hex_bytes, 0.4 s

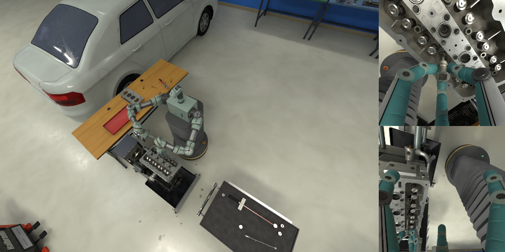R -561 1491 732, 14 99 5, 75 -14 65, 142, tips 0 -82 146, 71 41 147, -71 41 147. L -411 1535 555, -9 98 -15, -69 -17 -70, 18, tips 0 18 147, 14 -9 146, -13 -8 147. Base. Camera 2515, -7 87 49, 100 9 0

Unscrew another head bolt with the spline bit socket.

8008008008008008000008008008008008008008008008008027FA7F9800800800E888007BB7CB7B984A7AD86583F79E800800800
